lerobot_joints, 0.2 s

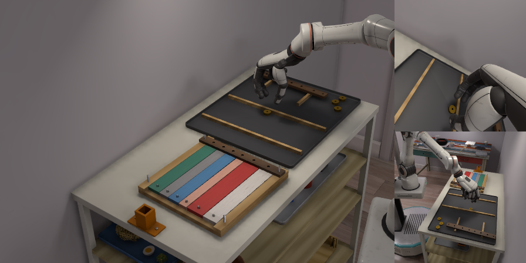R joints 40 11 103 9 34 -34, 577 -361 97, 3 0 -100, 89 -46 2, 39, tips 21 37 176, 34 96 177, 9 97 178, -14 57 94, -30 55 85. Torso joints 378. Base. Camera 121 1349 1132, 33 -77 -55, -93 -37 -4
{"j1.pos": 40.0, "j2.pos": 11.2, "j3.pos": 103.0, "j4.pos": 8.9, "j5.pos": 34.3, "j6.pos": -33.9, "grip.pos": 28, "thumb_x.pos": 21.2, "thumb_y.pos": 36.8, "thumb_z.pos": 176.1, "index_x.pos": 33.6, "index_y.pos": 96.3, "index_z.pos": 177.5, "middle_x.pos": 9.2, "middle_y.pos": 97.0, "middle_z.pos": 177.6, "ring_x.pos": -14.1, "ring_y.pos": 57.0, "ring_z.pos": 93.6, "little_x.pos": -30.2, "little_y.pos": 55.3, "little_z.pos": 84.7, "t1.pos": 378.5, "forward.pos": 0.0, "left.pos": 0.0, "turn_left.pos": 0.0}

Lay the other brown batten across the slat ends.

{"j1.pos": 39.6, "j2.pos": 12.3, "j3.pos": 101.6, "j4.pos": -2.8, "j5.pos": 32.2, "j6.pos": -15.5, "grip.pos": 28, "thumb_x.pos": 21.4, "thumb_y.pos": 36.6, "thumb_z.pos": 176.1, "index_x.pos": 33.5, "index_y.pos": 96.4, "index_z.pos": 177.5, "middle_x.pos": 9.2, "middle_y.pos": 96.4, "middle_z.pos": 177.6, "ring_x.pos": -14.1, "ring_y.pos": 56.9, "ring_z.pos": 93.6, "little_x.pos": -29.7, "little_y.pos": 55.3, "little_z.pos": 84.7, "t1.pos": 378.5, "forward.pos": 0.0, "left.pos": 0.0, "turn_left.pos": 0.0}
